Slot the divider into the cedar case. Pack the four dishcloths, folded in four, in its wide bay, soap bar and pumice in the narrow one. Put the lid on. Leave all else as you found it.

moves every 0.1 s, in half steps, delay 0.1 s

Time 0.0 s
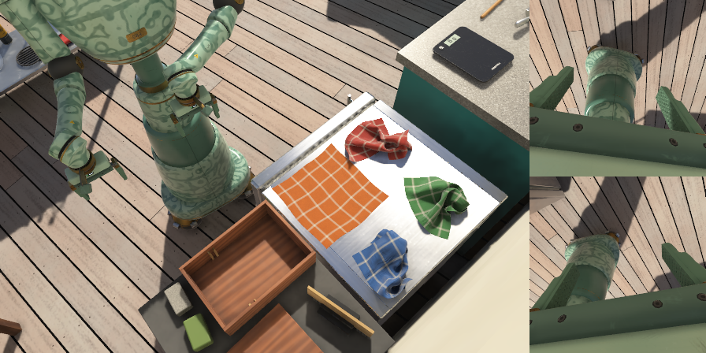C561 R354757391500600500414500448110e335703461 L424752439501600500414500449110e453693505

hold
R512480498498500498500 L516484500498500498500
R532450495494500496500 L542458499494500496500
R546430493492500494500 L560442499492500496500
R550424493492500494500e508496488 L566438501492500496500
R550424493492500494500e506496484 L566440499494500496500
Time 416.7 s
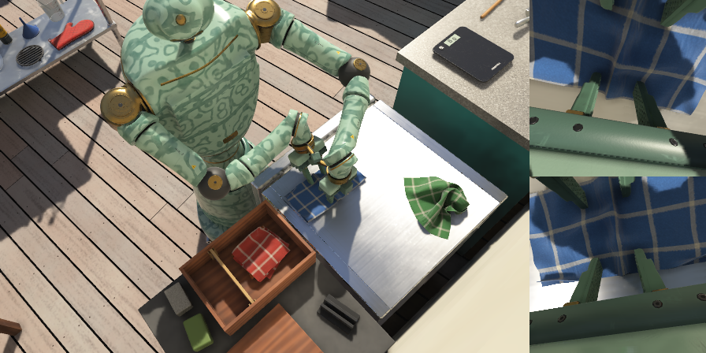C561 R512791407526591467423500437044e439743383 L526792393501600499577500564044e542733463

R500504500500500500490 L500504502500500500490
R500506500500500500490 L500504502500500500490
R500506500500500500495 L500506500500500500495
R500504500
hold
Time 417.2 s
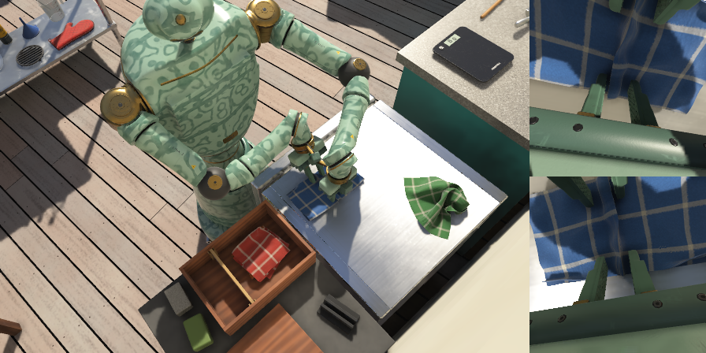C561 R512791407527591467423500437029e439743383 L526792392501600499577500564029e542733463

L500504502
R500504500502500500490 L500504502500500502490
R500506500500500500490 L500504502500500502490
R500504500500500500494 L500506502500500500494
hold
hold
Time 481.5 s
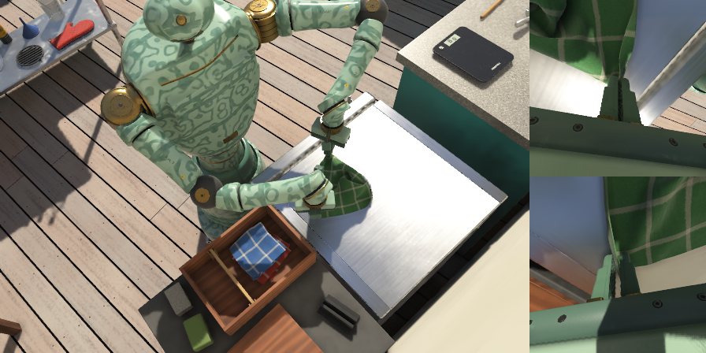C561 R507792377500600509600500502008e435741375 L522786428495600492413500548003e554705493

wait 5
R500500500500500500505
hold
R500498500500500500496
R498498500500500500494
R498500502500500500495
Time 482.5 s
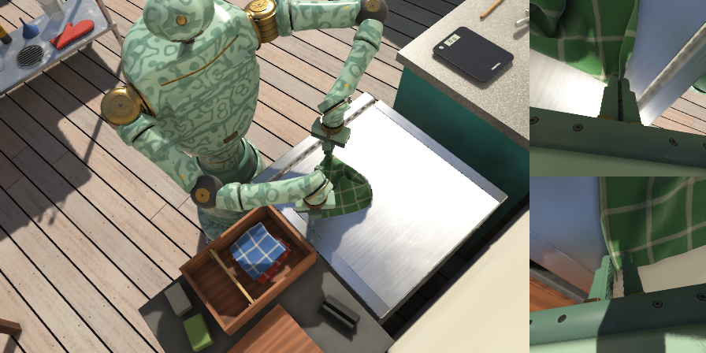C561 R507792377500600509600500502009e435741376 L522786428495600492413500548003e554705493

hold
R500500500
hold
hold
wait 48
R494480504498512498500 L506482494500504496500
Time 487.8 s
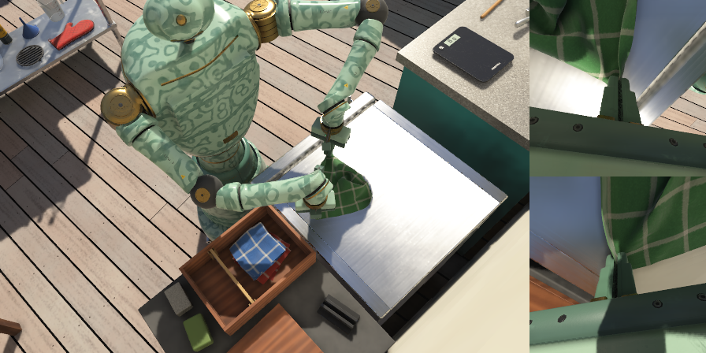C561 R507792377500600509600500502002e435741376 L522786428495600492413500548003e554705493

R490460506496524496500 L512464490500504494500
R488448506498528494500 L514456488500504494500
R488446506498528496500 L514458488502506494500
R486446508498528498500 L512456488502508494500
R484446510498528498500 L512452488500510494500
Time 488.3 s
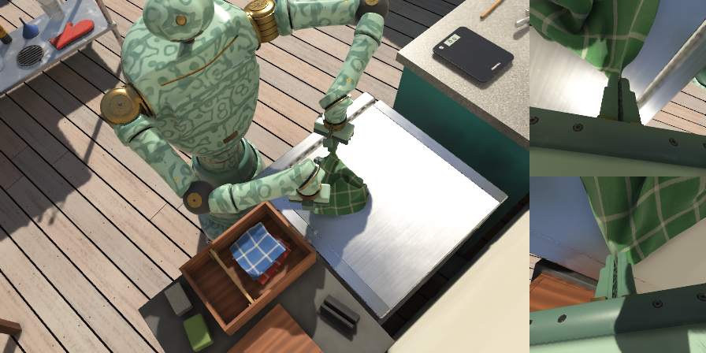C561 R505780378505600505598496481002e431739370 L525777425500600493415504552003e554701492

R482448510498528498500 L510450490500512496500
R482446510496528498500 L510450492500512496500
R482448510496528498500 L510450492500512496500
R482448510498528498500 L510450492500512496500
R480448510498528498500 L510450492500512496500
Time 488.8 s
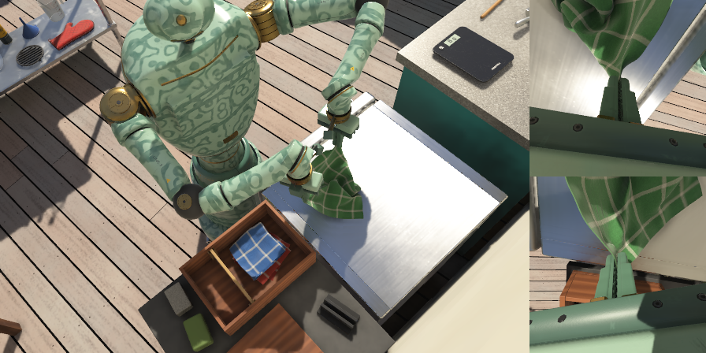C561 R500766381509600500589492456002e428730363 L528764423503600492421507561003e553694492

R480448510498528498500 L510450492500510496500
R480450516496524498500 L504452498500510494500
R480448520496518498500 L498452504498510494500
R478450520496516498500 L496454510498510494500
R478450520494516498500e498452494 L496454510498508494500
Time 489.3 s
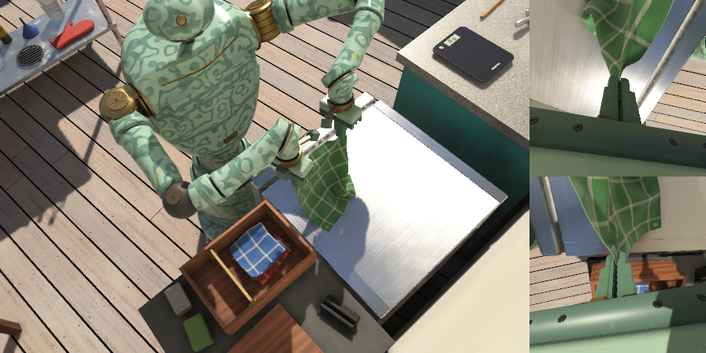C561 R495753385511599495578488438002e426717359 L530751422507599491428511568003e552688493

R478450520494516498500e500450498 L496454508498508494500
R478452522496516498500 L494454508498510494500
R478452520496518498500 L494452510498510494500
R478452522494516498500 L494452510498508494500
R477452526496510498500 L488454516496506496500
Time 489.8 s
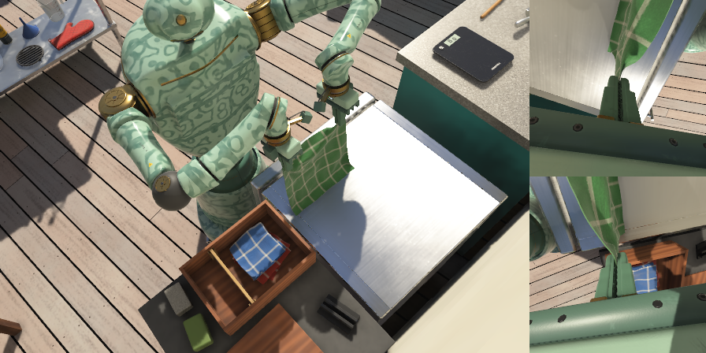C561 R490741390512599488568483428002e425703358 L529739424511599488434516573003e550682497

R475456528496506498500 L482458524496504496500
R475456530496504496500 L479458528496504496500
R475458530496502496500 L477456528496504496500
R475458530496502496500e496458510 L479456528496504496500
R477460526496504498500 L481462526496502496500
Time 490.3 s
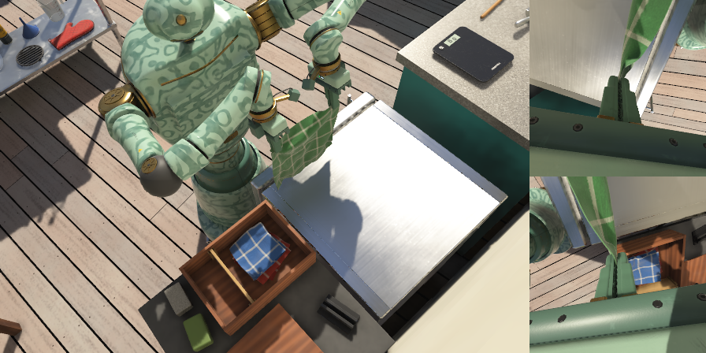C561 R483729397514598483562478425002e423688359 L524728430514598483438522575003e548677504

R484474518 L486476516
hold
R500500500500500500500
hold
hold
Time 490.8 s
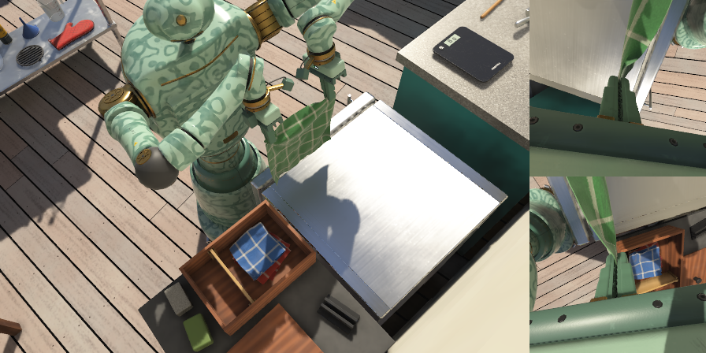C561 R480723401515597481561476424002e422682361 L521722434516597481439524575003e546675507

hold
hold
hold
hold
hold
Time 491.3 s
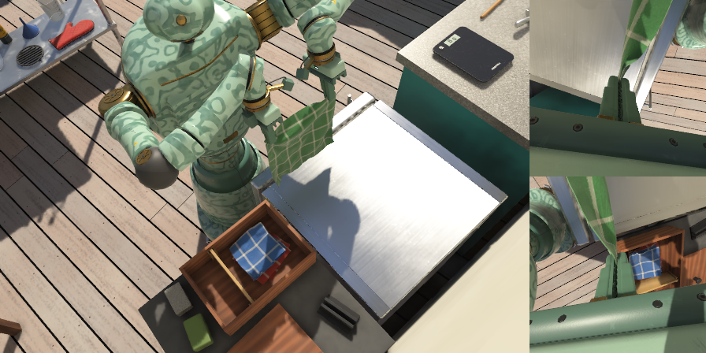C561 R480723401515597481561476424002e422682361 L521722434516597481439524575003e546675507

hold
hold
hold
hold
hold
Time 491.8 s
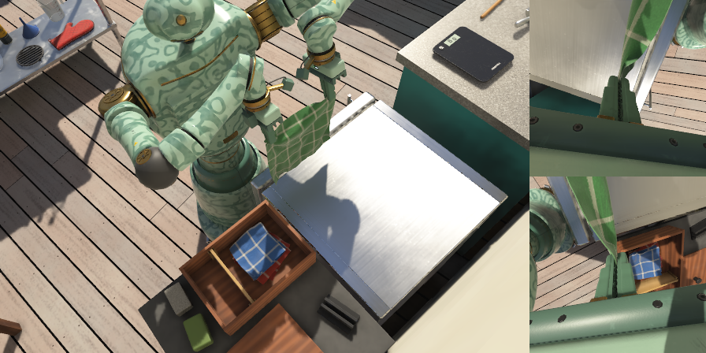C561 R480723401515597481561476424002e422682361 L521722434516597481439524575003e546675507

hold
hold
hold
hold
hold
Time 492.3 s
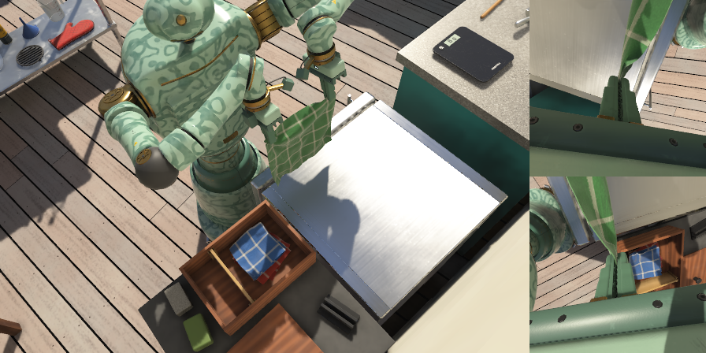C561 R480723401515597481561476424002e422682361 L521722434516597481439524575003e546675507

hold
R500510498496500498500 L502512502496500498500
R500522498494498494500 L502524502494500496500
R502528498494498492500 L504530504492502494500
R502526496494500494500 L504530502492502494500
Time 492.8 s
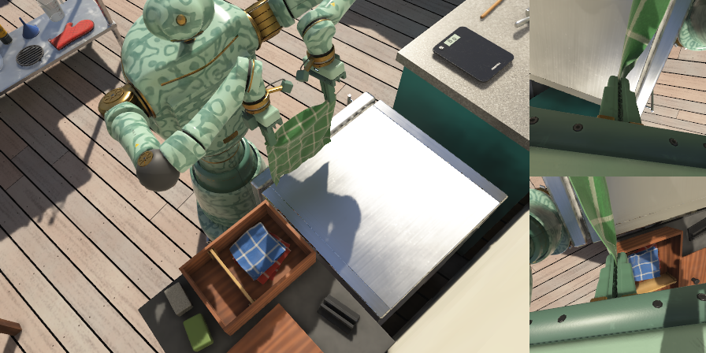C561 R481727401518596478561472426002e422684361 L522726434517596479440528575003e547677508

R510528486 L512532492496500496500
R518532478498500498500 L520532478e506510484
R523534472 L523534470
R523532470e506548492 L521534470
R523532470 L523532472
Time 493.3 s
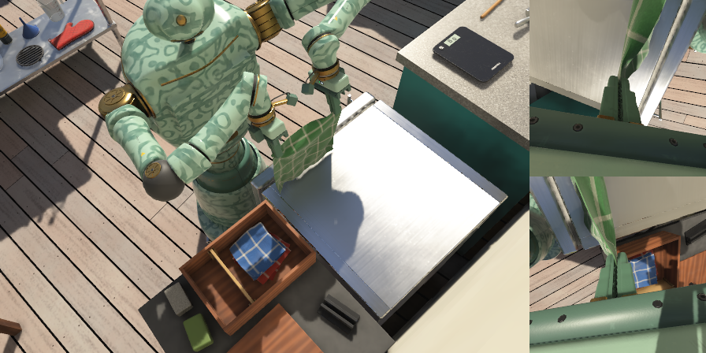C561 R485735395520595476560469426002e423692359 L526735429519595476440530574003e549681506

R525532470 L525532470
R527532467 L525532468
R527532467 L525532468
R525532468 L525532468
R525532470 L525532468
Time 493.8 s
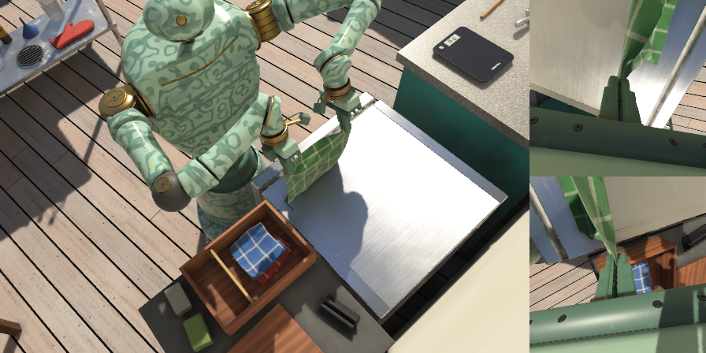C561 R492744387520595476560469426002e424703357 L533744421519595476440531574003e551686500

R525532468 L525532468
R525532468e504544504 L525534468
R527534467 L525534468
R527534469 L525532468
R525532470 L525532468
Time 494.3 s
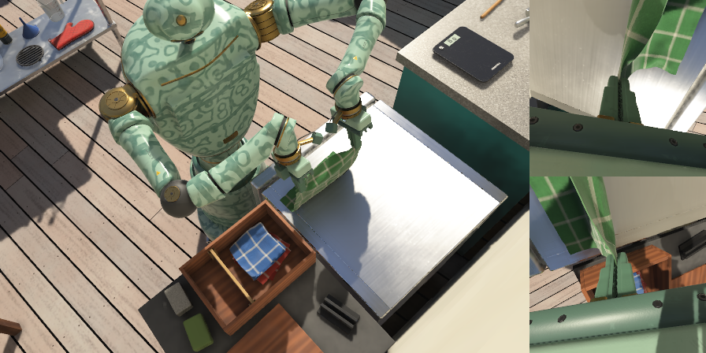C561 R499754378519595476560469426002e426714358 L541753412519595476440530574003e553692493

R525532470 L523532470
R523530472500500500500 L521530472500500502500
R521526474502500502500 L519528474
R520526476 L520526476502500502500
R520526476502500502500 L520526476504500502500
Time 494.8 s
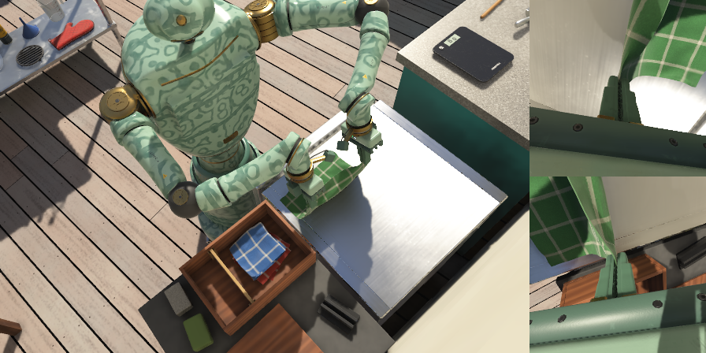C561 R506762370518596477561471426002e428722361 L547762404518596477440529575003e553697486

R520526476504500502500 L518524476504500502500
R520524476504500502500 L518526476502500502500
R522526476 L519526474502500502500
R523528474502500502500 L521526472502500502500
R523526472504500502500 L521528472502500502500e491514468
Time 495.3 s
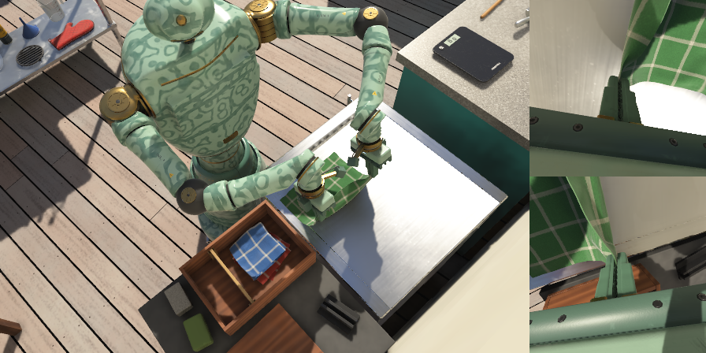C561 R511770363516597480561475425002e431726365 L553769397516597481439525576003e552702478

R521524474 L521526474502500502500e489510468
R514514484 L512516486502500502500e494508480
R504504496500500500500 L504502496
hold
hold
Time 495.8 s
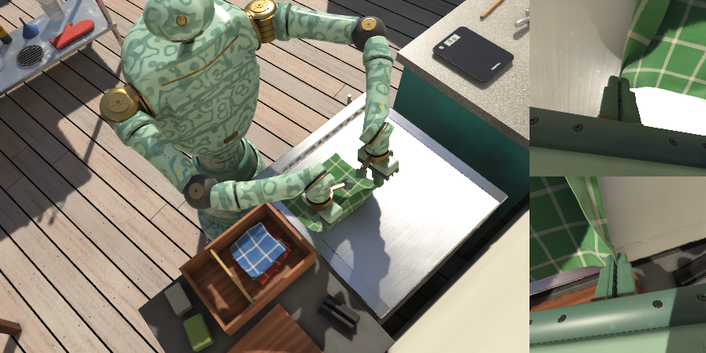C561 R515774358514597483562478425002e435727369 L556774392514597483439522576003e550704472

R498498500
hold
hold
hold
R490498510498500498500 L488496514498500498500
R482496520494500496500 L479492526494500496500
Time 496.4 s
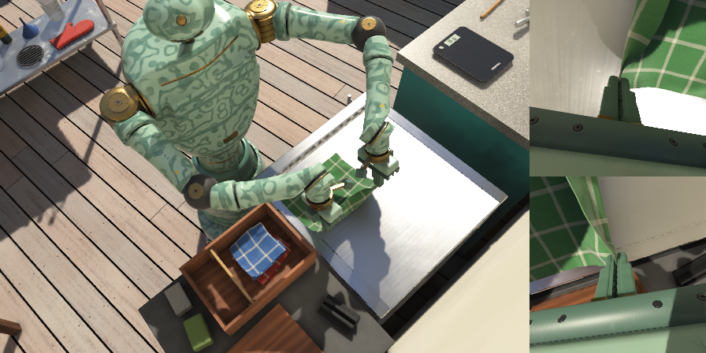C561 R515774358514597483562477425002e435727369 L556774392514597483439522576003e550704472

R476494524494500494500 L473490533494500494500
R478494524494502494500 L473490533494500496500
R478496520494502496500 L475490530494500496500
R478496522494500496500 L475490530494500496500
R480496522494500494500 L477494528494500494500
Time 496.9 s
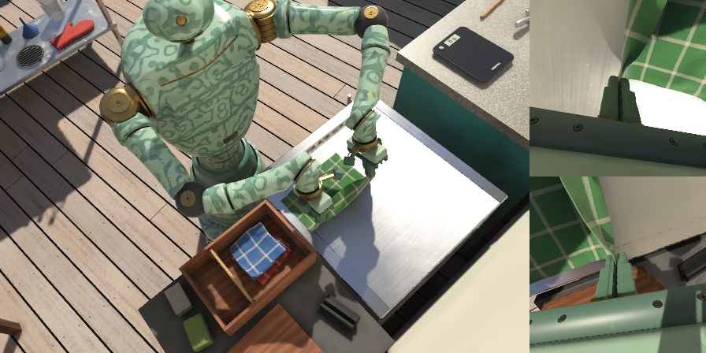C561 R510773363518596477560471426002e429729364 L551772399518596478440529574003e552702481

R480496522492500492500 L478496524492500492500
R480498522492500492500 L480498522490500492500
R482498520490500494500 L482498522490500492500
R482498520490500494500 L482498524492500492500
R482498520490500492500e486512496 L480500524492500492500
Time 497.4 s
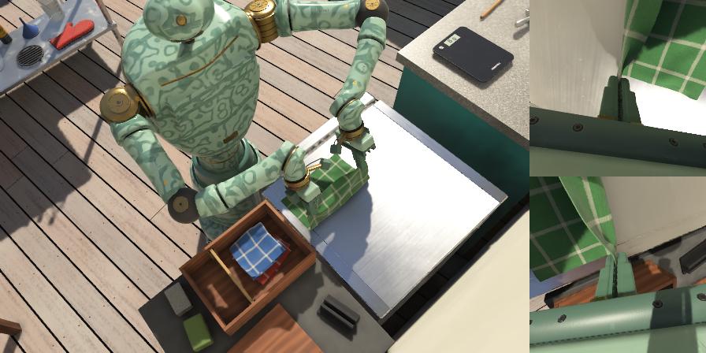C561 R505772370525592469558461429002e424731361 L544771406525592469442539571003e554702489

R482506520490500490500 L480506522490500492500
R482512520490500490500 L482514520488500490500
R482516518490500490500 L484518520488500490500
R484514516488500490500 L484518518488500490500
R484516518488500492500 L482516520488500490500
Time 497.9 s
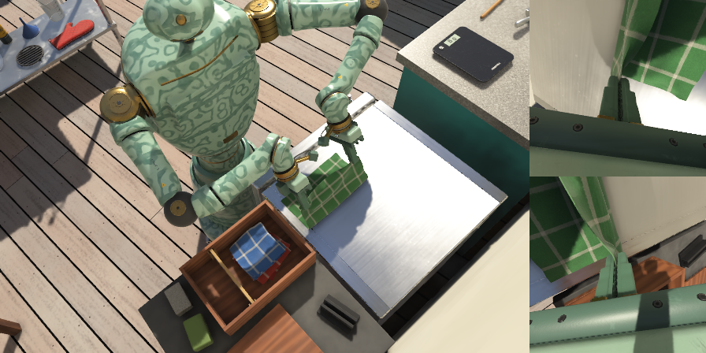C561 R500774375533586461554449433002e420735360 L540773412532586461446551567003e554705495

R484516518488500492500 L482516520488500490500
R482520520488500490500 L482522520490500490500
R480524520486500488500 L480526522490500490500
R480526520486502488500 L480528522490500492500
R482526522486502488500 L480528522492500494500
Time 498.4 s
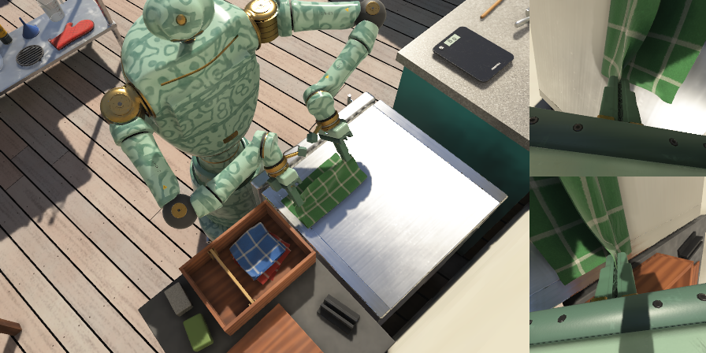C561 R496780380540577451549437440002e418740361 L535779417539579452451562561003e555712498

R484520518490500492500 L482522520494500496500
R486516514 L486516516
R488512514498500498500 L486516514
R490510514 L488516514e500506498
R492506508 L492508510
